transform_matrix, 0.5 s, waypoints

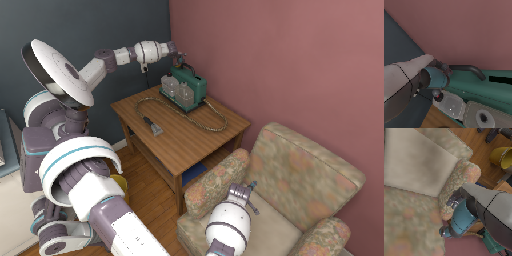R 702 -467 851, 95 10 -31, -32 40 -86, 70, tips 21 13 153, 30 103 154, 6 104 154. L 995 557 1041, 12 9 -99, -70 -70 -15, 0, tips 49 -101 107, 30 -136 151, 7 -35 102. Base. Camera 119 -726 1797, 45 57 -68, 79 -62 0
right matrix: -0.039 -0.320 0.946 0.702 -0.911 0.401 0.098 -0.467 -0.411 -0.858 -0.308 0.851; gripper: 0.070; thumb: 0.021 0.013 0.153; index: 0.030 0.103 0.154; middle: 0.006 0.104 0.154
left matrix: 0.706 -0.699 0.119 0.995 -0.708 -0.700 0.088 0.557 0.022 -0.146 -0.989 1.041; gripper: 0.000; thumb: 0.049 -0.101 0.107; index: 0.030 -0.136 0.151; middle: 0.007 -0.035 0.102
base: 0.000 0.000 0.000

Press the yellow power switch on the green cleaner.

right matrix: -0.040 -0.321 0.946 0.702 -0.911 0.401 0.098 -0.467 -0.411 -0.858 -0.309 0.850
left matrix: 0.430 -0.847 0.312 1.019 -0.903 -0.408 0.135 0.676 0.013 -0.340 -0.940 0.989; thumb: 0.050 -0.101 0.107; index: 0.031 -0.137 0.151; middle: 0.007 -0.040 0.091
